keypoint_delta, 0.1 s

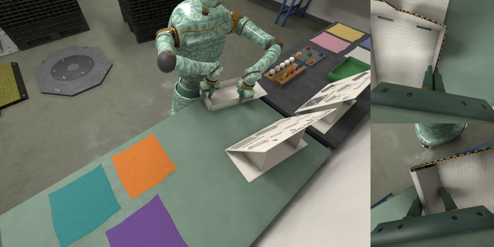R 135 788 745, -13 99 -4, 93 14 34, 41. L 350 780 718, -2 100 5, 33 5 -94, 2. Base. Camera 818, 0 82 57, 100 0 0

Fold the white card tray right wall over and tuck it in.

R506504498497497500488499497 L500512501501499505504499496 B500500500
